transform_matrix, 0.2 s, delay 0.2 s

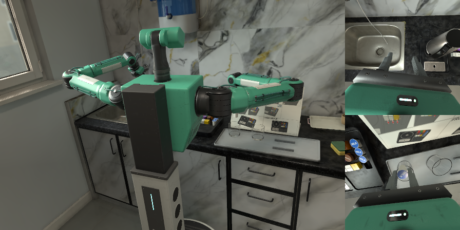R 568 -222 151, 0 -1 -100, -10 -100 1, 29. L 581 432 345, 59 -1 -81, -22 -96 -15, 56. Base. Camera -943 -517 804, 83 40 -39, 40 -91 -10
right matrix: 0.995 -0.098 0.001 0.568 -0.098 -0.995 -0.006 -0.222 0.002 0.006 -1.000 0.151; gripper: 0.029
left matrix: 0.779 -0.221 0.586 0.581 -0.267 -0.964 -0.008 0.432 0.567 -0.150 -0.810 0.345; gripper: 0.056
base: 0.000 0.000 0.000

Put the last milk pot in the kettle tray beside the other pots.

right matrix: 0.995 -0.097 0.003 0.580 -0.097 -0.995 -0.002 -0.117 0.003 0.002 -1.000 0.159; gripper: 0.026
left matrix: 0.779 -0.221 0.587 0.581 -0.268 -0.963 -0.008 0.432 0.567 -0.151 -0.810 0.345
